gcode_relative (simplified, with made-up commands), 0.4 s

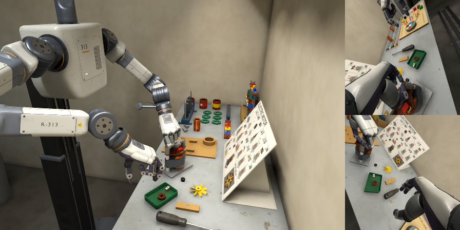R 440 -305 195, -2 -2 -100, 87 50 -3, 54, tips 15 12 124, 24 82 126, 6 81 126, -10 40 66, -21 39 59. L 440 -16 132, 7 4 -100, -50 87 0, 0, tips 18 -35 106, 18 -57 108, 6 -44 68, -10 -40 60, -21 -40 54. Base. Camera 668 -846 644, -22 89 -39, 97 24 -1

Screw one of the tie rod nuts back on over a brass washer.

T1 G91 G1 X0.0 Y0.0 Z0.0 A0.0 B0.0 C0.0 S54.1
T2 G91 G1 X0.2 Y-1.8 Z0.0 A-0.1 B0.1 C-36.7 S0.0
T2 M100 (thumb) 0.0 2.8 1.3
T2 M100 (index) 0.0 -3.9 2.4
T2 M100 (middle) 0.0 0.0 -1.0
T2 M100 (little) -0.3 -0.7 -1.2
